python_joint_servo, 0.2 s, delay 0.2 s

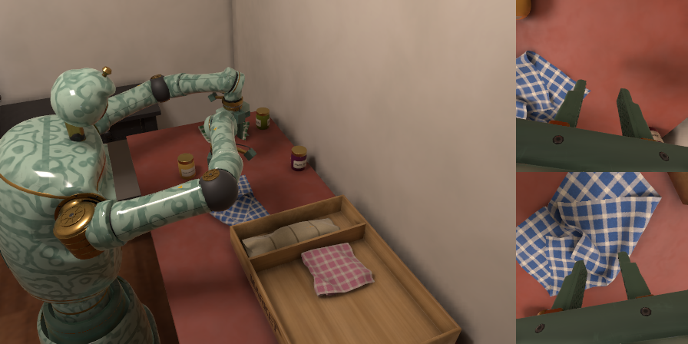R joints 121 18 -97 97 -109 105 69, 499 -40 98, 1 -1 -100, -42 -91 1, 40. L joints 108 30 -77 79 138 -132 30, 600 177 122, 0 0 -100, 93 36 0, 40. Torso joints 197. Base. Camera 239 -1020 906, 28 75 -60, 93 -35 -1
right.servo_j([2.119, 0.321, -1.692, 1.697, -1.895, 1.836, 1.209])
right.gripper.move(0.040)
left.servo_j([1.887, 0.519, -1.340, 1.386, 2.415, -2.312, 0.520])
left.gripper.move(0.040)
torso.move(0.197)
base.move(0.000, 0.000, 0.000)

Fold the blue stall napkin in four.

right.servo_j([2.095, 0.348, -1.715, 1.579, -1.921, 1.851, 1.346])
left.servo_j([1.846, 0.470, -1.311, 1.380, 2.374, -2.304, 0.429])
